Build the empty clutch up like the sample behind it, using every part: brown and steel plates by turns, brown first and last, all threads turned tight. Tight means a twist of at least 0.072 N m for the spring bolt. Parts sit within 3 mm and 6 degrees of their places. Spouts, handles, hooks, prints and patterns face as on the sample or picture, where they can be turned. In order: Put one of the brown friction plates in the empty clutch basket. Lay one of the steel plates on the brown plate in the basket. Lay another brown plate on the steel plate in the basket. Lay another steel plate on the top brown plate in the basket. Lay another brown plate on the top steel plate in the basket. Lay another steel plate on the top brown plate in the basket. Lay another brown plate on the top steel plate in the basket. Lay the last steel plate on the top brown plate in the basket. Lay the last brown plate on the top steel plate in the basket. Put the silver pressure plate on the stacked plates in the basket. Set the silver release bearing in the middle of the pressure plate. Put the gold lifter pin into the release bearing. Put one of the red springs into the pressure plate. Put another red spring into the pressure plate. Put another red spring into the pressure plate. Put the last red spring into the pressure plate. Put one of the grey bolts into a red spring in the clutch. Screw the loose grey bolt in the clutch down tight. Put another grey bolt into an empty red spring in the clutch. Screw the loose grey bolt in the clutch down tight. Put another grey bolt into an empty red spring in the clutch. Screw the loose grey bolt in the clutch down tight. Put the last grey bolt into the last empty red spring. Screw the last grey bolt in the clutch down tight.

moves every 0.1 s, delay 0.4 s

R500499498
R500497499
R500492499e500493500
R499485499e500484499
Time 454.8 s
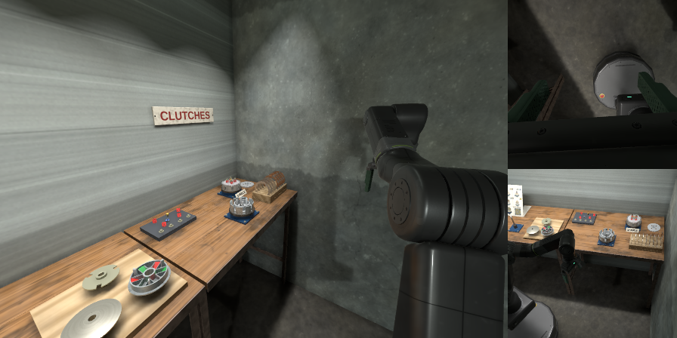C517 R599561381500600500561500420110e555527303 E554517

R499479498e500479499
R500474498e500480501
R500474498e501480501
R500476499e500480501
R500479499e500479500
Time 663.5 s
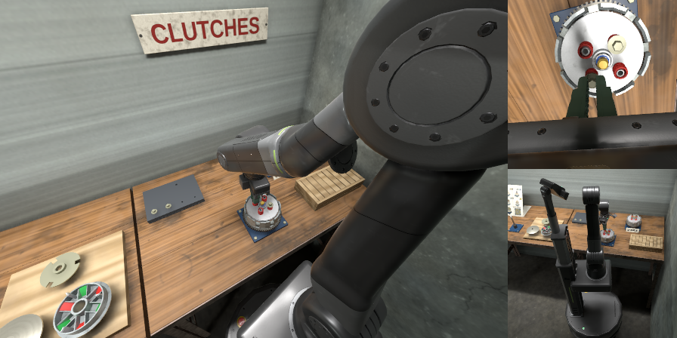C545 R496628345500600500524500403009e526508282 E550545

R500500499500512501500
hold
R501500499500495500500
R501499500500475500500
R501499500500454500500
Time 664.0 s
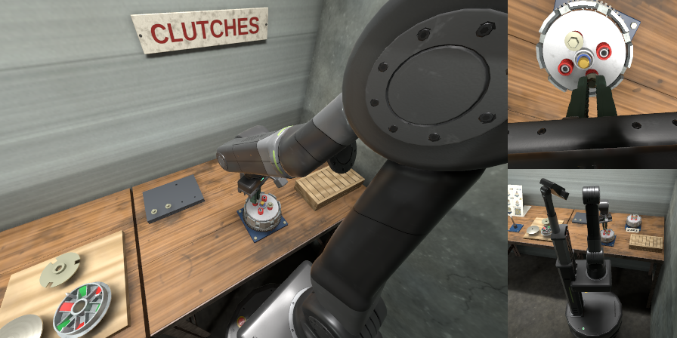C545 R496628345500600500440500420009e526508282 E550545

R501499499500444500500
R501500499500442500500
R502500499500442500500
R502499499500443500500
R501499499500443500500
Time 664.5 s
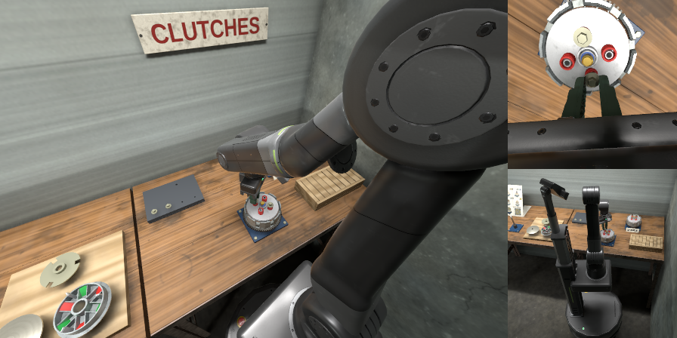C545 R496628345500600500470500404016e526508282 E550545

R501500500500442500500
R501500500500442500500
R501499500500442500500
R501499499500442500500
R501500499500443500500
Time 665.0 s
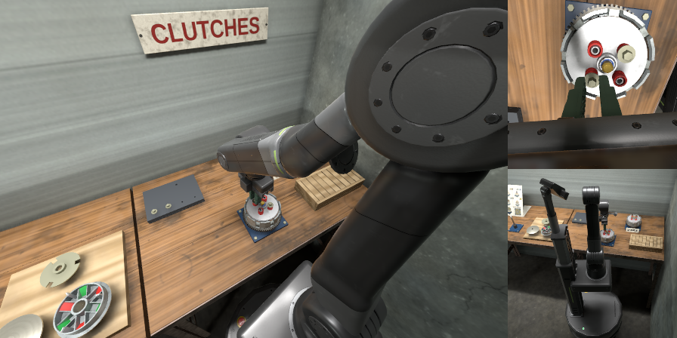C545 R496628344500600500571500429016e526508282 E550545

R501500499500443500500
R501500500500442500500
R501500500500442500500
R501499500500442500500
R501499499500442500500
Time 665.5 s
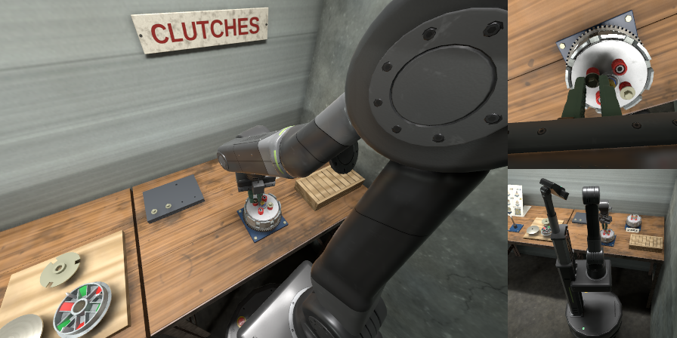C545 R496628344500600500595500530016e526508282 E550545

R501500499500443500500
R501500499500443500500
R501500500501442500500
R500499500501442500500
R501499499500442500500
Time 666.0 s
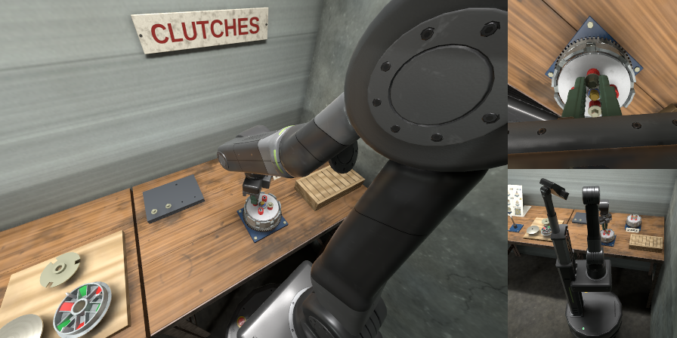C545 R496628344500600500517500599016e526508282 E550545

R501500499500442500500
R501500500500447500484
R501499500500467500500
R501499500500488500500
hold
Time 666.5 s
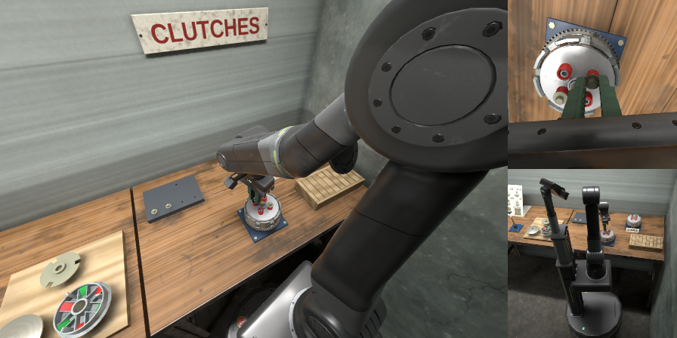C545 R496628344500600500420500560016e526508282 E550545

hold
hold
hold
hold
R500500499500524500500
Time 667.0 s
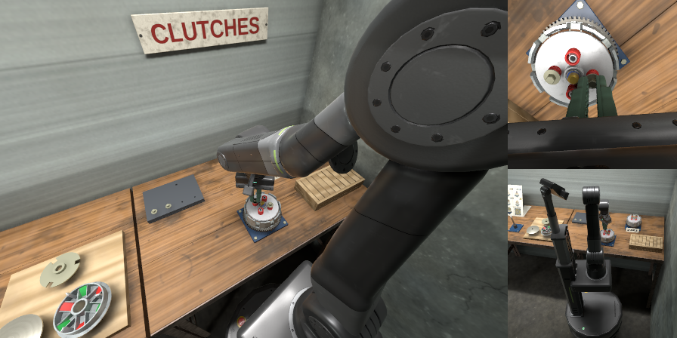C545 R496628344500600500401500513009e526508282 E550545

R500500499500549501500
R500500499500557501500
R501500499500558500500
R501500499500558500500
R501500499500558500500
R501500499500558500500
R501500499500558500500
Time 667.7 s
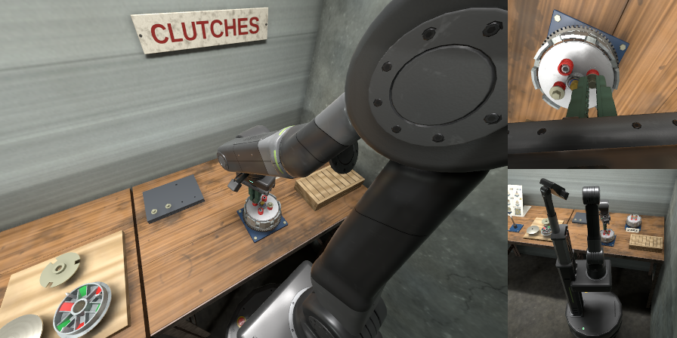C545 R496628344500600500424500565009e526508282 E550545

R501500499500558500500
R501500499500557501500
R501500499500557501500
R501500499500558500500
R500500499500558500500
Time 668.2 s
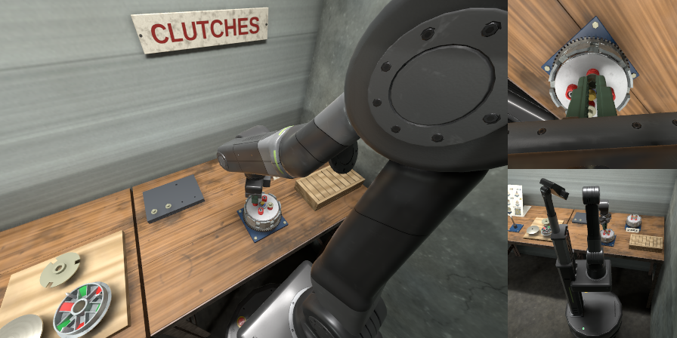C545 R496628345500600500523500597009e526508282 E550545

R500500499500558500500
R500500498500558501500
R500500498500558501500
R500500498500558501500
R500500499500557501500
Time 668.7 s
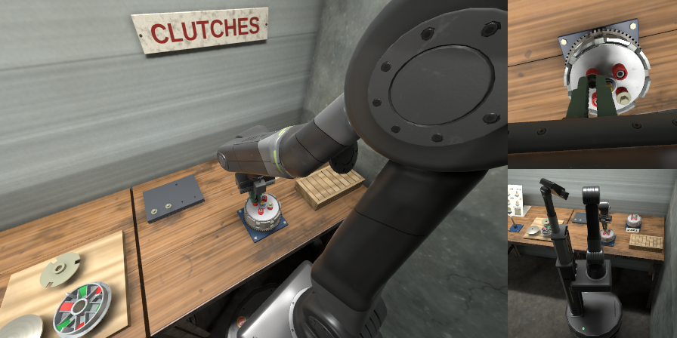C545 R496628345500600500597500525009e526508282 E550545

R500500499499557501500
R500500499500558501500
R500500499500558501500
R500500499500558501500
R500500499500558500500
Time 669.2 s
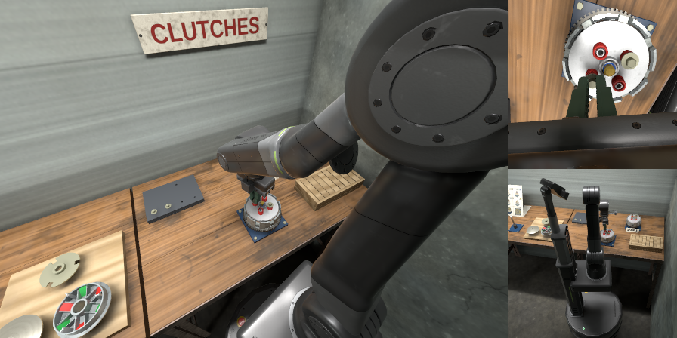C545 R496628345500600501567500426009e526508282 E550545

R500500499500554500510
R500500499500533501507
R500500499500512501500
R500500499500502500500
R501500500500496500500
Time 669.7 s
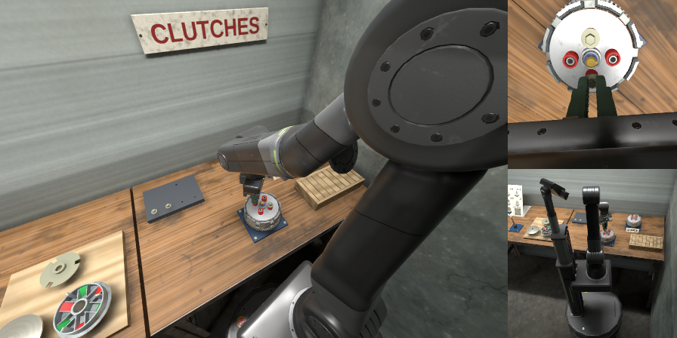C545 R496628345500600500465500406009e526508282 E550545

R501500500500475500500
R501500500500454500500
R501499499500444500500
R501499499500442500500
R501500500500442500500
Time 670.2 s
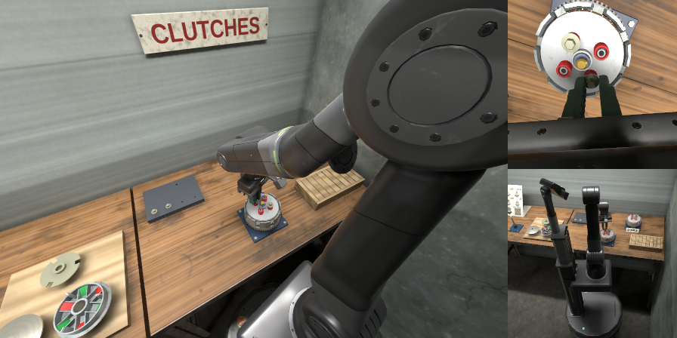C545 R496629344500600500440500420016e526508282 E550545

R501500500500443500500
R501500500500443500500
R501500499500442500500
R501500499500442500500
R501499500500442500500
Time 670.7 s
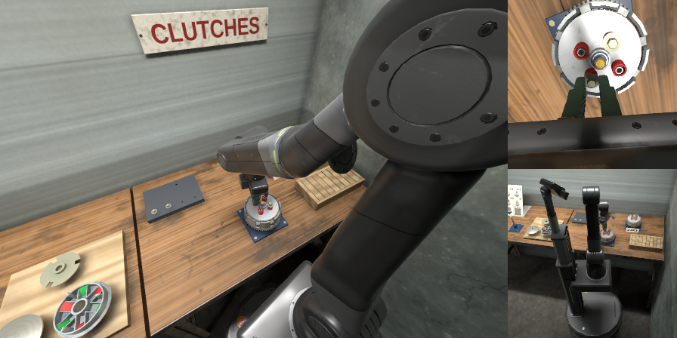C545 R496629344500600500534500406016e526508282 E550545

R501499500500442500500
R501499499500443500500
R501500499500443500500
R501500500500442500500
R501500500500442500500
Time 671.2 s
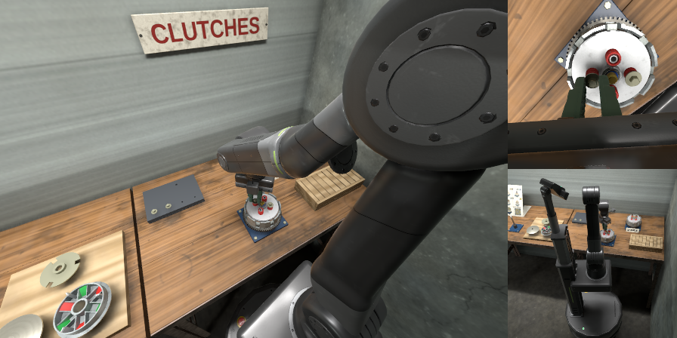C545 R496629344500600500599500487016e526508282 E550545

R501499499500442500500
R501499499500442500500
R500500500500443500500
R501500500500443500500
R501500499500442500500
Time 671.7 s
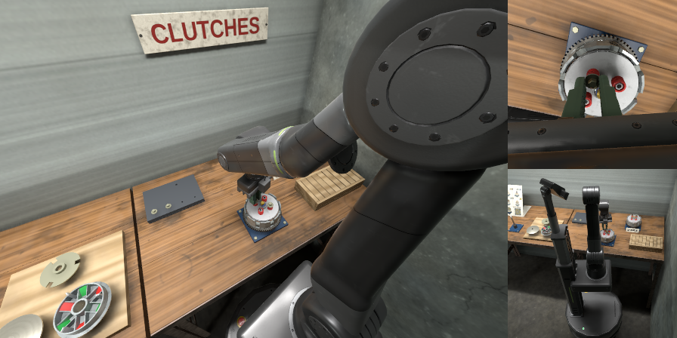C545 R496629345500600500557500582016e526508282 E550545

R501499499500442500500
R501499500501442500500
R501500500501442500500
R501500499500447500484
R501500499500467500500
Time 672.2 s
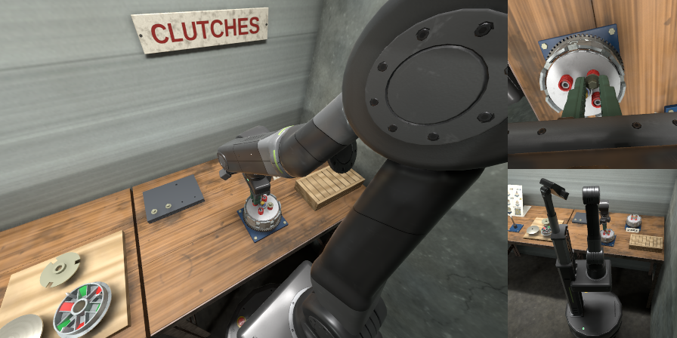C545 R496629344500600500454500589016e526508282 E550545

R501499500500488500500
hold
hold
hold
hold
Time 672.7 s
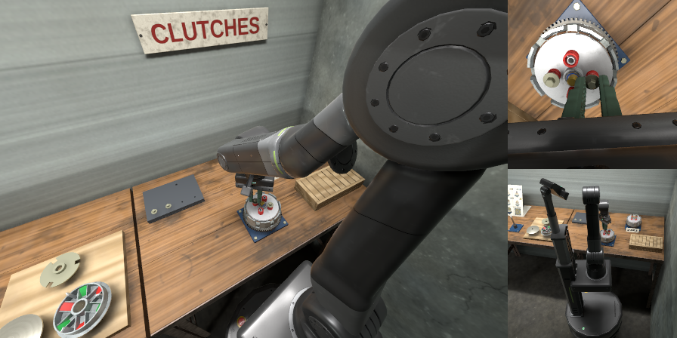C545 R496629344500600500401500515016e526508282 E550545

hold
R500500500500524501500
R500500500500549501500
R500500500500557500500
R501500499500557500500
R501500499500558500500
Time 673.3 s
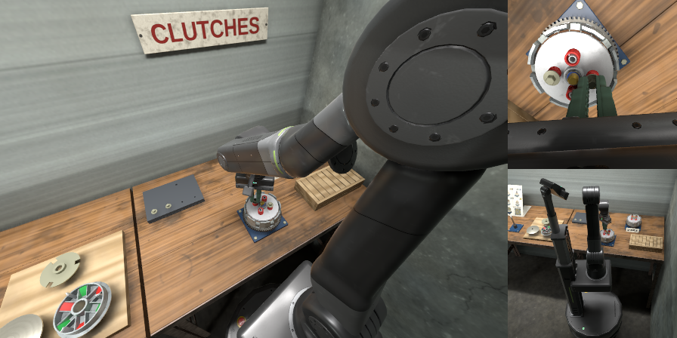C545 R496629344500600500402500518009e526508282 E550545

R501500499500558500500
R501500499500557500500
R501500499500557500500
R501500499500558500500
R501500499500558500500
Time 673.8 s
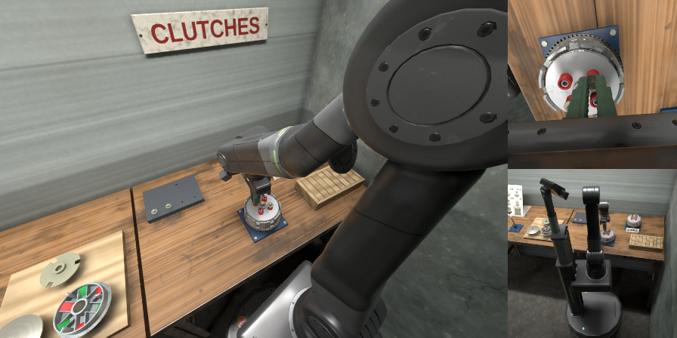C545 R496629344500600500469500595009e526508282 E550545

R501500499500558500500
R501500499500558500500
R501500498500558500500
R501500498500557501500
R500500498500557501500
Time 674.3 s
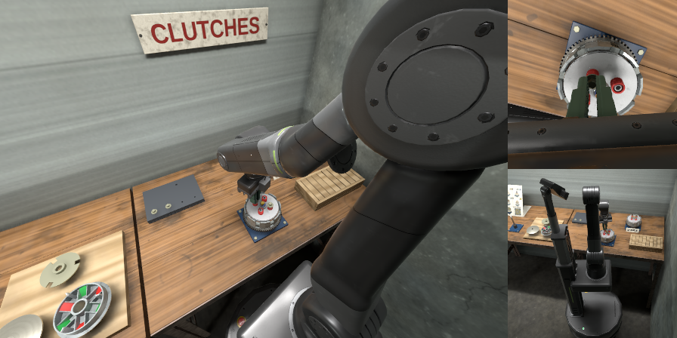C545 R496629345500600500570500571009e526508282 E550545

R500500498500558500500
R500500498500558500500
R500500498500558501500
R500500498500558501500
R500500498500557501500
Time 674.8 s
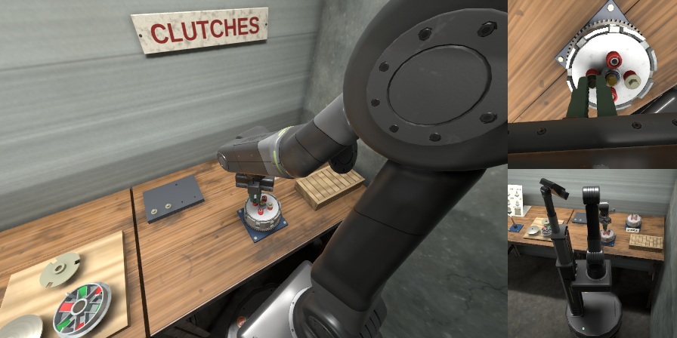C545 R496629345500600500596500471009e526508282 E550545

R500500499500557501500
R500500499500558501500
R500500499500558501500
R500500499500554501510
R500500499500533501507
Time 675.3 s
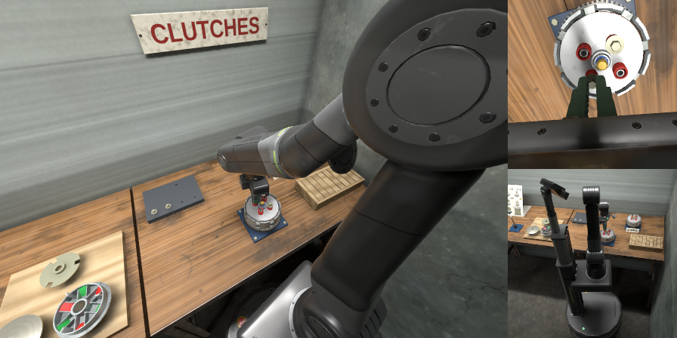C545 R496629344500600500519500402009e526508282 E550545

R500500499500512500500
hold
hold
hold
R501500500500495501500
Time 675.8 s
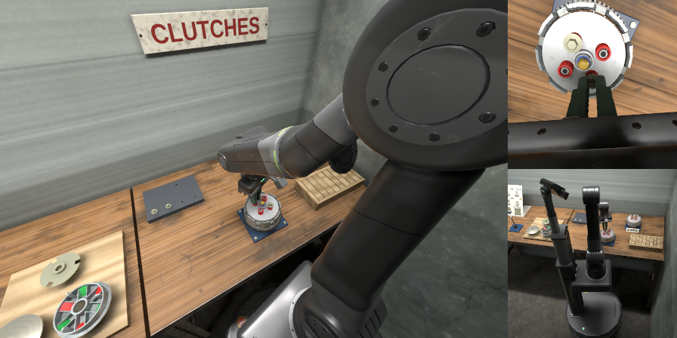C545 R497629344500600500439500421009e526508282 E550545

R501500500500475501500
R501500500500454500500
R501499499500445500500
R500499499500443500500
R501499499500442500500
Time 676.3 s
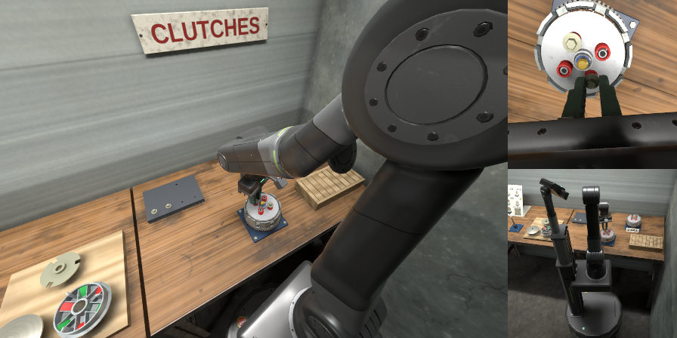C545 R496629344500600500445500417016e526508282 E550545

R501500500500442500500
R501500500500442500500
R501500500500442500500
R501499499500442500500
R501499499500443500500
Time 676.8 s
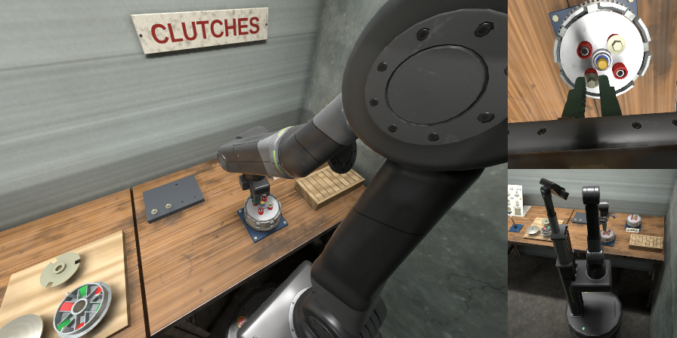C545 R496629344500600500544500410016e526508282 E550545

R501500500500443500500
R501500500500442500500
R501500500500442500500
R501499499500442500500
R501499499500442500500
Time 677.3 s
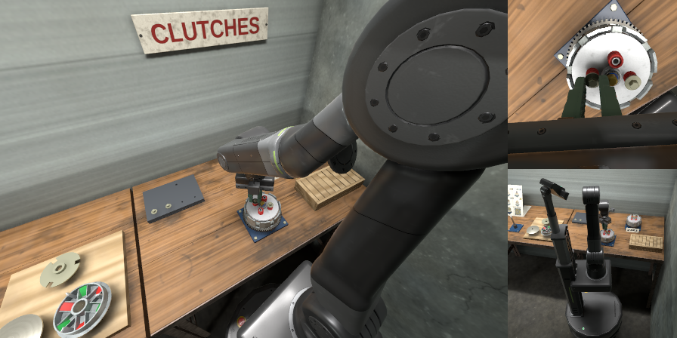C545 R496629344500600500600500498016e526508282 E550545

R501500499500443500500
R501500500500443500500
R501500500500442500500
R501499500500442500500
R501499499500442500500
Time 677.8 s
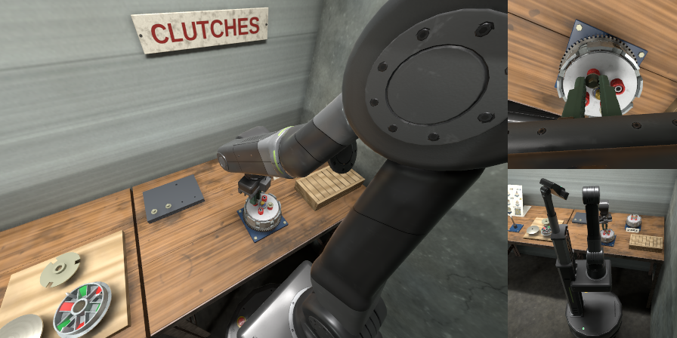C545 R496629344500600500548500588016e526508282 E550545

R501500499500442500500
R501500499500443500500
R501500500500443500500
R501499500500446501484
R501499500500466501500
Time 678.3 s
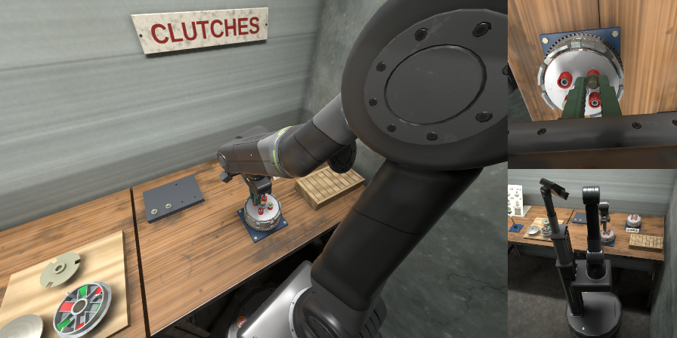C545 R496629344500600500444500583016e526508283 E550545

hold
hold
hold
R500500499
hold
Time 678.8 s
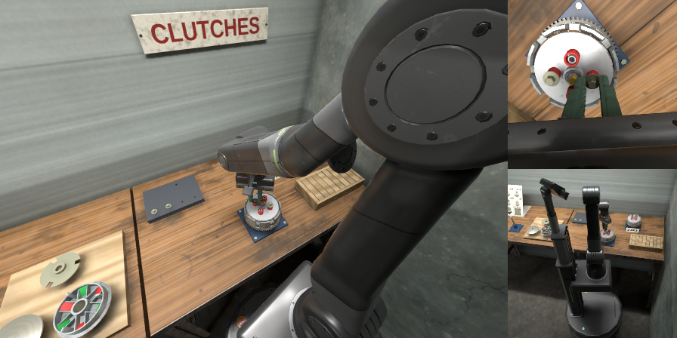C545 R496629345500600500401500514016e526508283 E550545

hold
R500500499500524500500
R500500499500548500500
R500500499500557500500
R500500499500558500500
R500500499500559500500
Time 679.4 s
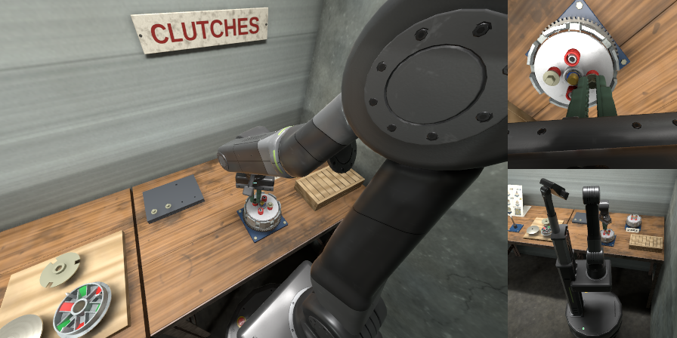C545 R496629344500600500402500518009e526508282 E550545

R501500499500559500500
R501500499500558500500
R501500499500558500500
R500500499500558500500
R500500499500558500500
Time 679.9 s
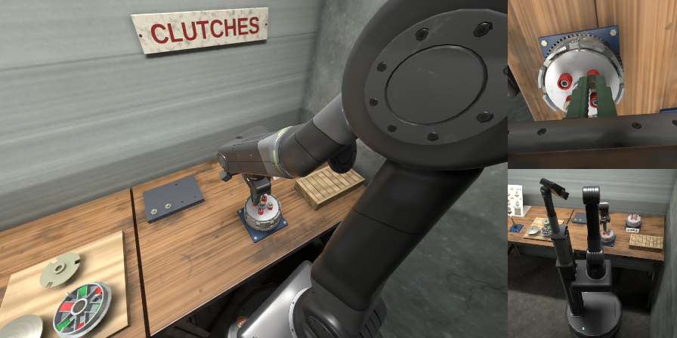C545 R496629345500600500468500595009e526508282 E550545

R500500499500558500500
R500500499500558501500
R500500499500557501500
R500500499500557500500
R500500499500558500500
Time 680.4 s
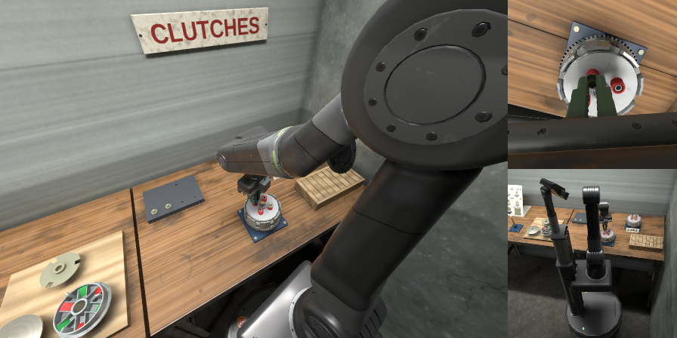C545 R496629345500600500570500571009e526508282 E550545

R500500499500558501500
R500500499500558501500
R500500499500558501500
R500500499500558501500
R500500499500558500500
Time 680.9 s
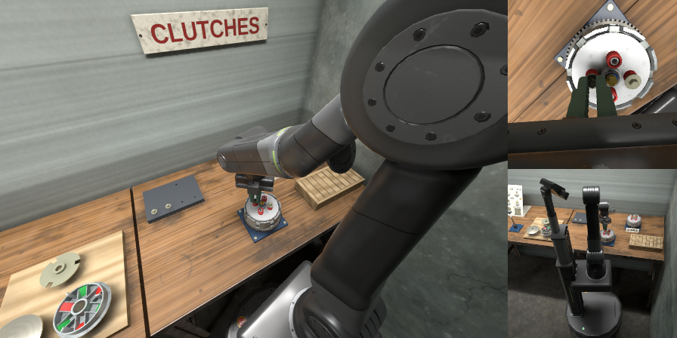C545 R496629345500600500596500471009e526508283 E550545

R500500499500558500500
R500500499500557501500
R500500499500557501500
R500500499500554500510
R500500499500534500507
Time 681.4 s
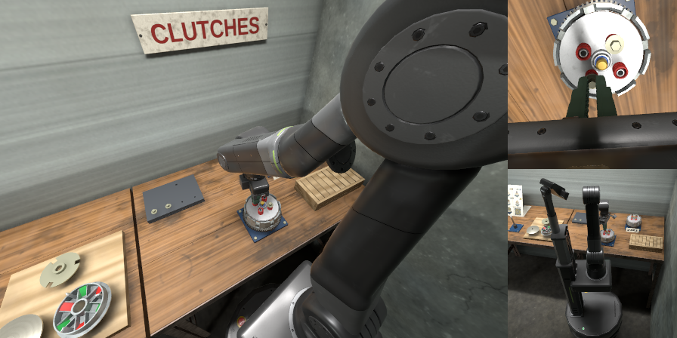C545 R496629345501600500518500402009e526508283 E550545

hold
hold
R500500499500500500500
hold
R501500500500496501500
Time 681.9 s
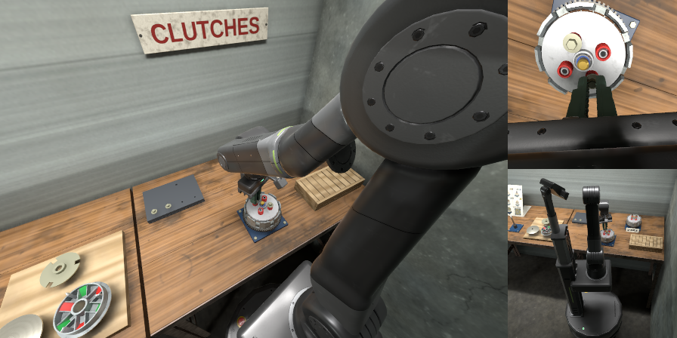C545 R496629345500600500439500421009e526508283 E550545

R501500500500476501500
R501499499501454500500
R501499499501444500500
R501499499500442500500
R501500500500442500500
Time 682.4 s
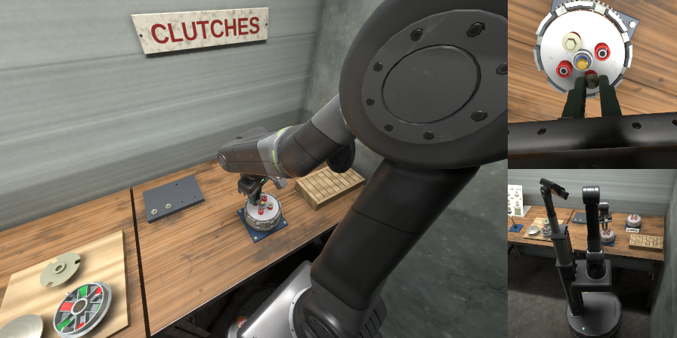C545 R496629345500600500444499417016e526508283 E550545

R501500500500442500500
R501500500500443500500
R501499500500443500500
R501499499500442500500
R501500499500442500500
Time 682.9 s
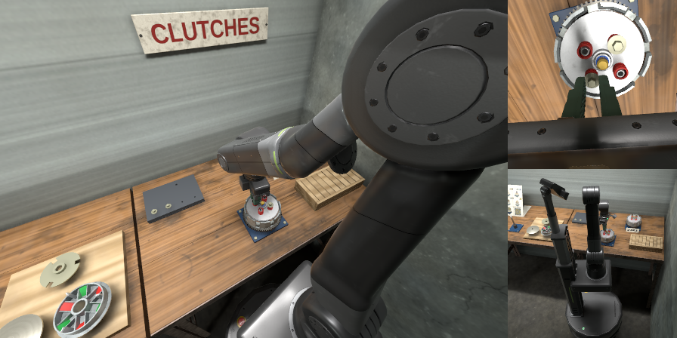C545 R496629344500600500544500410016e526508282 E550545

R501500499500442500500
R501500500500442500500
R501499500500443500500
R501499500500443500500
R501500499501442500500
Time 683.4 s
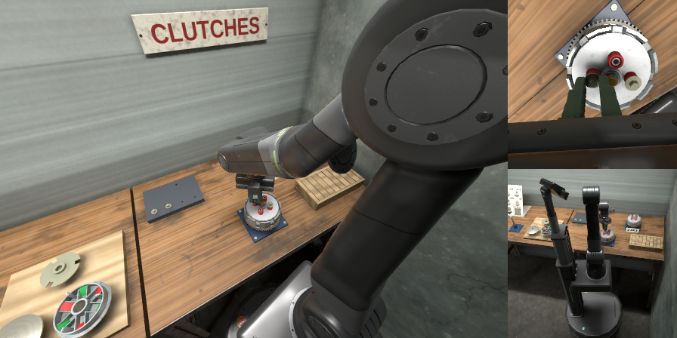C545 R496629344500600500600500498016e526508283 E550545

R501500499501442500500
R501499499500442500500
R501499500500442500500
R501500500500443500500
R501500500500443500500
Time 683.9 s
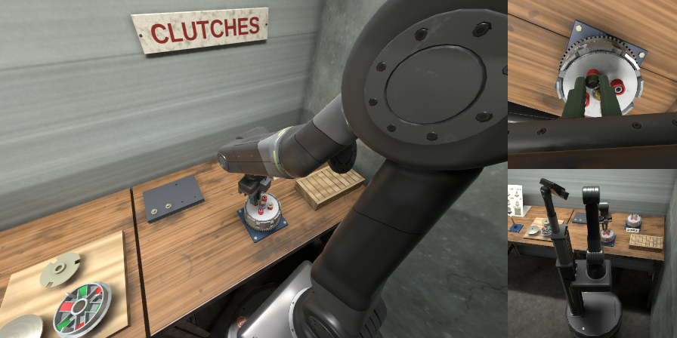C545 R496629344500600500548500588016e526508283 E550545

R501500499500442500500
R501500499501442500500
R501499500501442500500
R501499500500446500484
R501500499500467500500
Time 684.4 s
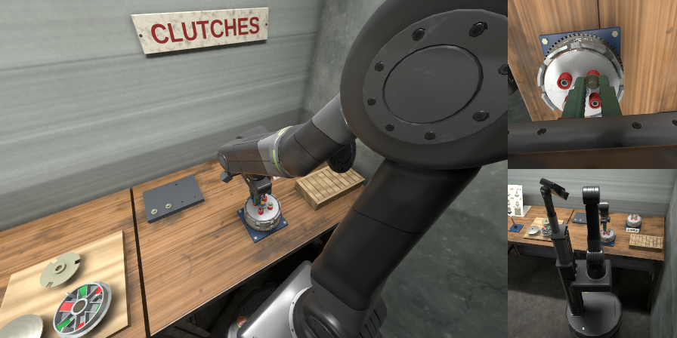C545 R496629344500600500445500583016e526508283 E550545

R500500499500489500500
hold
hold
hold
hold
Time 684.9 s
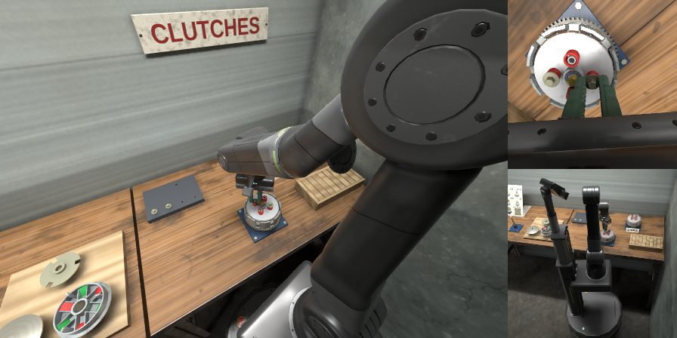C545 R496629344500600500401500514015e526508283 E550545

hold
R500499500500524501500
R500499500500548501500
R501499500500557500500
R501499500500557500500
R501499500500557500500
R501499500500558500500
R501499499500558500500
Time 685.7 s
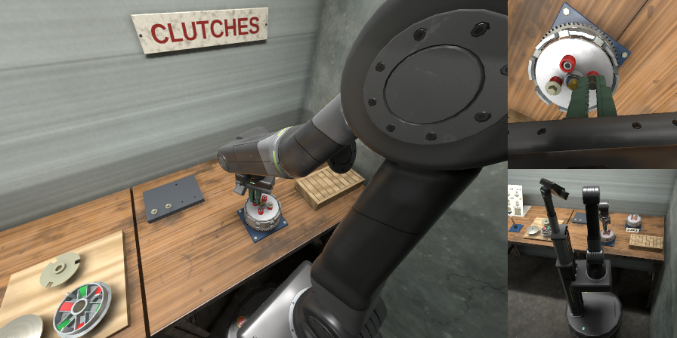C545 R496629344500600500412500547009e526508283 E550545

R501499499500557500500
R501500499500557500500
R501500499500558500500
R501500498500558500500
R501500498500557500500
